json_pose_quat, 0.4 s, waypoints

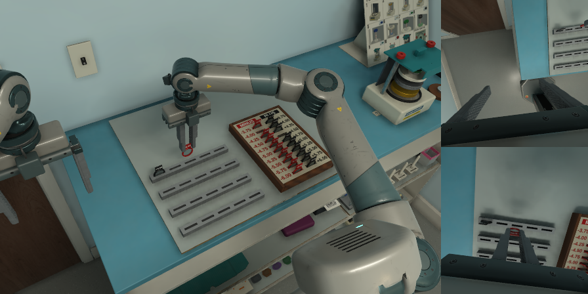R 678 -63 110, 1 0 -100, -1 -100 0, 23. L 501 320 327, 0 0 -100, 0 -100 0, 128. Base. Camera 21 271 917, 55 -38 -74, -52 -85 5
{"right": {"position": [0.678, -0.063, 0.110], "rotation": [0.001, -1.000, 0.007, -0.003], "gripper": 0.023}, "left": {"position": [0.501, 0.320, 0.327], "rotation": [0.001, 1.000, 0.001, -0.001], "gripper": 0.128}, "base": [0.000, 0.000, 0.000]}

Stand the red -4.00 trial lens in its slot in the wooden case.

{"right": {"position": [0.673, -0.235, 0.140], "rotation": [0.000, -1.000, 0.007, 0.000], "gripper": 0.000}, "left": {"position": [0.502, 0.319, 0.328]}}
